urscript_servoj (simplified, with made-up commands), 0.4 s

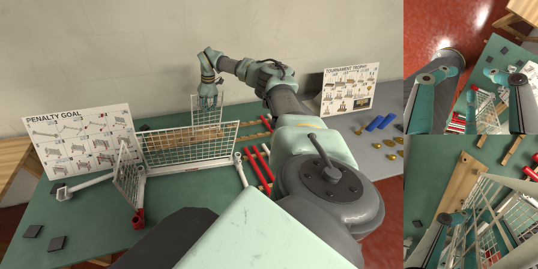R joints 81 59 -85 62 -125 104 0, 535 -530 212, -1 0 -100, -87 50 1, 0, tips 0 -5 146, 6 2 145, -5 3 147. L joints 101 63 -77 116 -128 137 27, 405 329 399, 0 0 -100, 91 41 0, 55, tips 0 36 147, 31 -18 147, -31 -18 147. Torso joints 409. Base. Head -44 46. Camera 84 -57 715, 50 -48 -72, -69 -72 0
right: servoj([1.4159, 1.0253, -1.4768, 1.0751, -2.1894, 1.8123, 0.0039])
right: rq_move(255)
right: set_thumb([0.000, -0.005, 0.146])
right: set_index([0.006, 0.002, 0.145])
right: set_middle([-0.005, 0.003, 0.147])
left: servoj([1.7604, 1.1020, -1.3524, 2.0190, -2.2271, 2.3983, 0.4767])
left: rq_move(156)
left: set_thumb([0.000, 0.036, 0.147])
left: set_index([0.031, -0.018, 0.147])
left: set_middle([-0.031, -0.018, 0.147])
set_torso([0.409])
set_base([0.000, 0.000, 0.0000])
set_head([-0.7683, 0.8035])

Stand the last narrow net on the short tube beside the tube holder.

right: servoj([1.4856, 1.1414, -1.4830, 1.3498, -2.2237, 1.9156, 0.1127])
right: rq_move(211)
right: set_thumb([0.000, 0.015, 0.133])
right: set_index([-0.017, -0.011, 0.126])
right: set_middle([0.022, -0.012, 0.124])
left: servoj([1.7606, 1.1030, -1.3517, 2.0209, -2.2267, 2.3986, 0.4774])
